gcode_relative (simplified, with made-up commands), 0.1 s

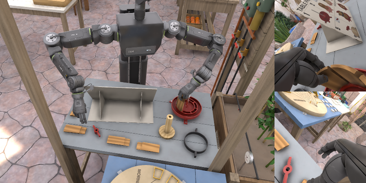R 461 -383 913, 0 11 -99, 99 -11 -2, 60, tips 12 4 105, 20 78 106, 6 76 105, -8 34 55, -18 33 50. L 408 212 908, -2 -5 -100, -30 95 -4, 6, tips 13 -31 105, 20 -50 106, 5 -50 106, -9 -36 47, -18 -35 43. Base. Camera 1250 -279 1837, -70 17 -69, 20 98 3

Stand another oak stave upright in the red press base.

T1 G91 G1 X-5.0 Y-14.0 Z-9.6 A-1.0 B0.1 C-1.7 S64.2
T2 G91 G1 X0.8 Y-0.7 Z12.8 A0.0 B0.0 C0.0 S9.4
T2 M100 (thumb) -0.1 1.4 0.1
T2 M100 (index) 0.9 -0.9 0.1
T2 M100 (middle) 0.2 -1.4 0.1
